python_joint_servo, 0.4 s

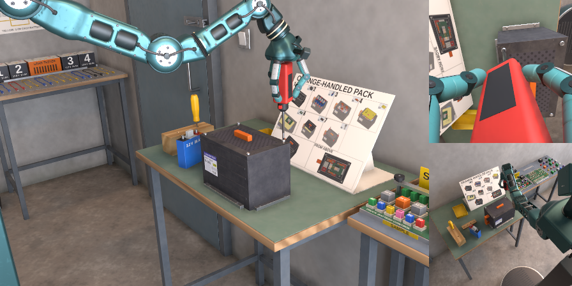R joints 13 56 62 -12 -80 -163, 672 -161 302, 0 1 -100, -85 53 1, 42, tips 0 -27 151, 31 18 152, -22 13 151. Torso joints 822. Base. Camera -76 -1143 630, 44 83 -35, 87 -49 -7
arm.servo_j([0.231, 0.969, 1.085, -0.207, -1.394, -2.844])
arm.gripper.move(0.042)
arm.move_thumb(0.000, -0.027, 0.151)
arm.move_index(0.031, 0.018, 0.152)
arm.move_middle(-0.022, 0.013, 0.151)
torso.move(0.822)
base.move(0.000, 0.000, 0.000)

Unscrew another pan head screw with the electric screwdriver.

arm.servo_j([0.250, 0.848, 1.440, -0.256, -1.632, -2.829])
arm.gripper.move(0.027)
arm.move_thumb(0.000, 0.002, 0.136)
arm.move_index(-0.012, -0.002, 0.128)
arm.move_middle(0.016, -0.001, 0.126)
